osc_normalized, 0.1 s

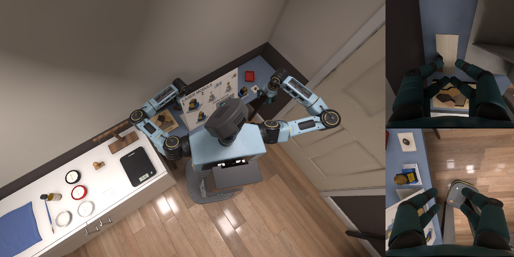R 337 -354 204, 0 0 -100, -94 -35 0, 42, tips 19 -29 131, 19 29 131, -19 29 131, -19 -29 131. L 463 165 71, -2 5 -100, -88 -47 -1, 19, tips 19 17 131, 19 -18 131, -19 -8 128, -19 8 128. Base. Camera -165 182 1206, 36 -6 -93, -17 -99 0

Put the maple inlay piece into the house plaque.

[0.000, 0.000, 0.000, 0.000, 0.000, 0.000, 0.25, 0.000, 0.000, 0.000, 0.000, 0.000, 0.000, 0.000, 0.000, 0.000, 0.000, 0.000, 0.000, -0.084, 0.104, 0.029, -0.012, -0.003, -0.016, 0.92, 0.000, 0.000, 0.000, 0.000, 0.000, 0.000, 0.000, 0.000, 0.000, 0.000, 0.000, 0.000, 0.000, 0.000, 0.000]
